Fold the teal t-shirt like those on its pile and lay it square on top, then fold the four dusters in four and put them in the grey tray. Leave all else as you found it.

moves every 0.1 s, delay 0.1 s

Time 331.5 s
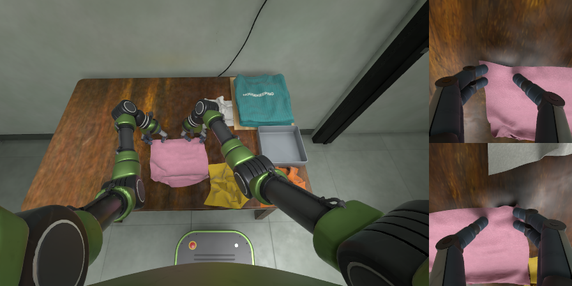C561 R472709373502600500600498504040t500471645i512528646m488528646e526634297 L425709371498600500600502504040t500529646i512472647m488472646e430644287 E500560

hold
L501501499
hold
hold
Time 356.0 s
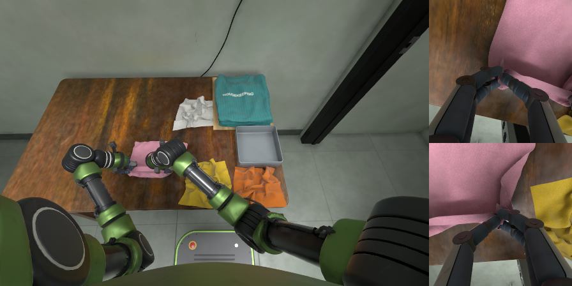C561 R451701330499599516600501500000t500492646i512504647m488506647e535654265 L411701329499599516596497526000t500508646i512495647m488495647e447660247 E500560

R506482512502508501500 L506480510502506501500
R507483515502506501500 L506482514501506501500
R507485517501504500500 L506484516501506501500
R507488519 L506487521500505501500
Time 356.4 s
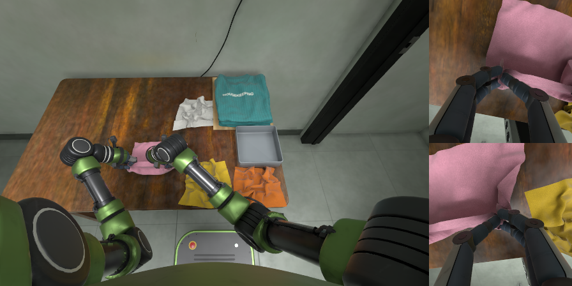C561 R452696334499598518600502492000t500492646i512504647m488505647e535654266 L412695332498598518598498520000t500508646i512495647m488495647e445660249 E500560

R506489522500500500500 L506489524500504500500
R506491524500499500500 L506492527500504500500
R506494525 L505495527500504500500
R506497525 L505498527500504500500
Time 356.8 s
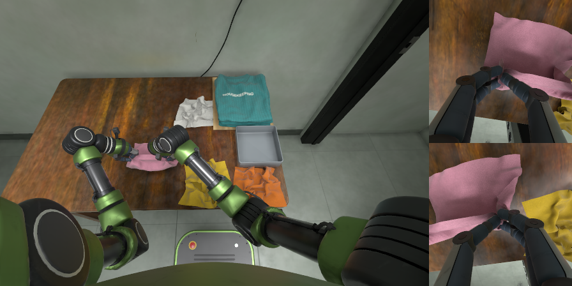C561 R454692341499598518600502492000t500492646i512504647m488505647e533653270 L414692340499598518599498516000t500508646i512495647m488495647e442659255 E500560

R506500525500499500500 L505502526499504500500
R506505524499499499500 L505506526498504501500
R505510524497500499500 L504510525497504501500
R505514522496500499500 L504513524497504501500
